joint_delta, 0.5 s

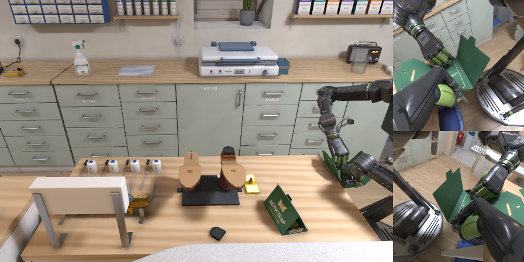R joints 59 50 -82 122 93 -58 -24, 273 -74 -14, -26 0 -96, -3 100 0, 0, tips 16 37 123, 23 48 125, 5 48 124, -12 48 121, -28 49 109. L joints 50 47 -70 118 93 -66 -28, 288 77 -13, -27 1 -96, 4 100 -1, 0, tips 14 -39 124, 17 -50 125, 4 -51 124, -13 -49 122, -29 -49 110. Torso joints 349. Base. Camera 1008 1003 789, -2 -87 -49, -100 2 0

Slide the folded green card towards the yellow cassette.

R530513517545479490538500t500518493i497486493m500498499r500499500l500500500 L526514518549481495536500t503479492i503515493m500502499r501506497l501500500
